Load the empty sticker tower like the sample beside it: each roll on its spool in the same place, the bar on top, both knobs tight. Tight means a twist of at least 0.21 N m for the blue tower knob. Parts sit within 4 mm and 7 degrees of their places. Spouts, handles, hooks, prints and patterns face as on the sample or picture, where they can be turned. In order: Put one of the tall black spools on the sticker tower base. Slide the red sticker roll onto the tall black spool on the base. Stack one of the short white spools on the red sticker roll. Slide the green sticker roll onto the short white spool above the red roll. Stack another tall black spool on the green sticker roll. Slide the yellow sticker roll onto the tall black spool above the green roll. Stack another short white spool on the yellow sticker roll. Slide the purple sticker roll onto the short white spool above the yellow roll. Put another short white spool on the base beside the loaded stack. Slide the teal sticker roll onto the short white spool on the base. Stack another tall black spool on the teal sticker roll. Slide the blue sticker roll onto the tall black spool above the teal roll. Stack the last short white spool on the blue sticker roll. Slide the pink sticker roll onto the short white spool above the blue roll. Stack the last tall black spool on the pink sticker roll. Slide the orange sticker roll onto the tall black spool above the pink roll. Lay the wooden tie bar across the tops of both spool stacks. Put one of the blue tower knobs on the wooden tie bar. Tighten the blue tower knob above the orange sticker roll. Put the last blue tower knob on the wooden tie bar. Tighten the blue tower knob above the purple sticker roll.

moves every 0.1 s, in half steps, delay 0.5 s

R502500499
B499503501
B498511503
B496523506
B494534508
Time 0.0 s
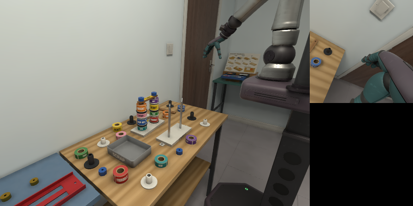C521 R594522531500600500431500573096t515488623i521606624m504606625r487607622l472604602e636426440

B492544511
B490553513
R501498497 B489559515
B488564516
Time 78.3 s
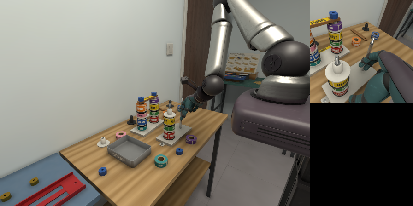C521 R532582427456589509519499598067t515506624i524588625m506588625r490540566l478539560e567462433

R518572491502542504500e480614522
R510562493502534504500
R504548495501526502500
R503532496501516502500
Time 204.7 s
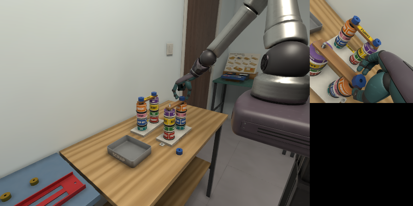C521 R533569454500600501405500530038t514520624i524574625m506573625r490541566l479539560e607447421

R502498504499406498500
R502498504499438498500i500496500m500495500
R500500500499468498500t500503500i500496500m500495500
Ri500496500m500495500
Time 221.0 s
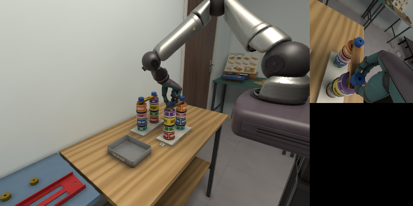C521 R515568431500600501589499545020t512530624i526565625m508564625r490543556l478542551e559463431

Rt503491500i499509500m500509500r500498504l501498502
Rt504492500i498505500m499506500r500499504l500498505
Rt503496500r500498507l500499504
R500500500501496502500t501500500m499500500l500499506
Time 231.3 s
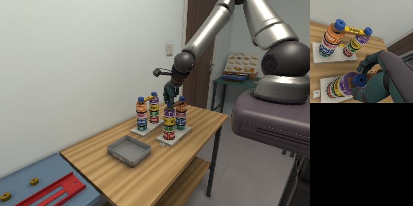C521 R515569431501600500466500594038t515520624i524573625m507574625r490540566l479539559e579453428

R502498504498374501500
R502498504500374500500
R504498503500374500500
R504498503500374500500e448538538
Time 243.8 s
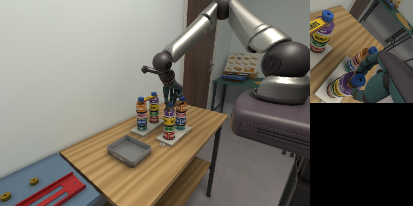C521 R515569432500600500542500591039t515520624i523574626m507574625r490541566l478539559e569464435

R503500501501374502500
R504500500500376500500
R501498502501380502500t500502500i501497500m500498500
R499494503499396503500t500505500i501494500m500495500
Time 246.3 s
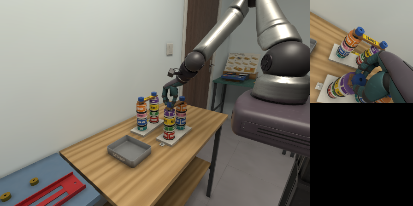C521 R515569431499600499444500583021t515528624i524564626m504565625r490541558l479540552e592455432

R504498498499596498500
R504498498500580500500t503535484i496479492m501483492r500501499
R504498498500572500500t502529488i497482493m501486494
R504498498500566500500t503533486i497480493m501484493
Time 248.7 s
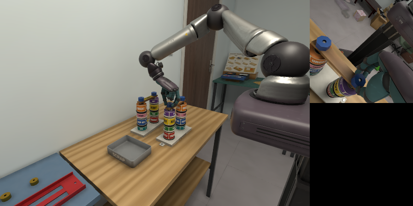C521 R515569431500600500592500460020t508528623i524562625m506564625r490543555l478542550e565475440

R503496501t513526492i497485495m499490496
R503494501t501502500i500498500m500499500
Rt500498500i500502500m500502500
R503492501t500497500i499504500m500504500
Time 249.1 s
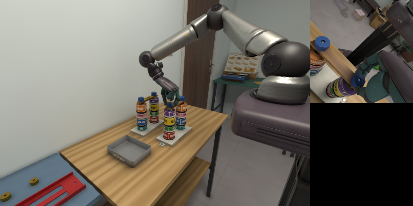C521 R515569431500600500591500460020t509528623i524563626m508564625r490543555l478542550e565475440

R502482499t502492499i500509499m500508499r500499502l500499501
R505466497t505485500i499516499m499517500r500498504l500499503e512486498
R514444488t505488500i499512499m499511500r500498507l501498506
R526428480t504495501i499506500r500500505l501499504
R542420467m499499500r500500503
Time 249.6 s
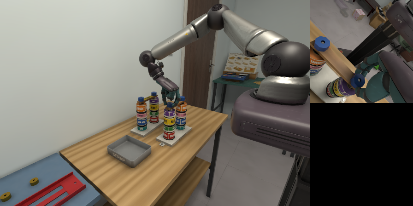C521 R515569431500600500591500459025t508526624i525565626m508566625r490543555l478542550e565474441

R554420456t501502500r500500502l500500502
R558430452r500500502
R557442454t501501500r500500502
R549460463r500500502l500500502
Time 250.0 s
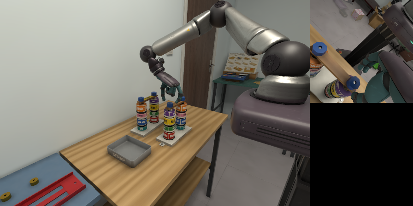C521 R517562431499600500591501459053t513512624i524579625m507580625r490541561l478540555e567472440

R535472473
R520484483r500499501
Rl501499501
hold
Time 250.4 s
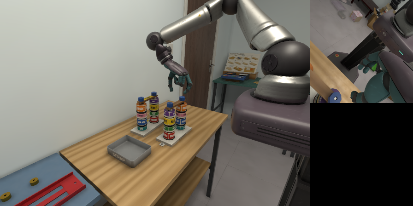C521 R525549423499600501591501459050t514514624i523580625m506579625r490541564l478540557e576460435

hold
hold
hold
hold
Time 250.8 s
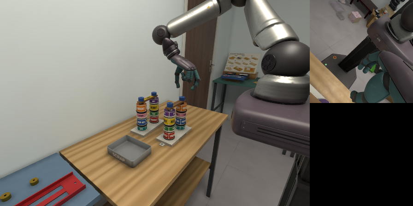C521 R531544419499600500591501459050t515514624i523580625m506579625r490541566l478540559e583454430

hold
hold
hold
hold
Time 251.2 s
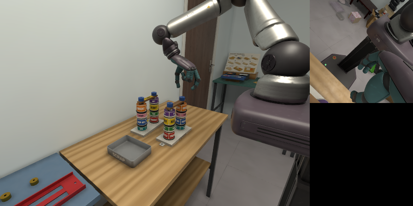C521 R531544419499600500591501459050t515514624i523580625m506579625r490540566l479539560e583454430

hold
hold
hold
hold
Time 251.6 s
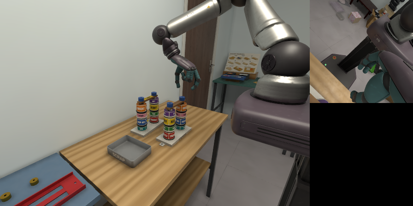C521 R531544419500600500591500459050t515514624i523580625m506579625r490540566l479539560e583454430

done
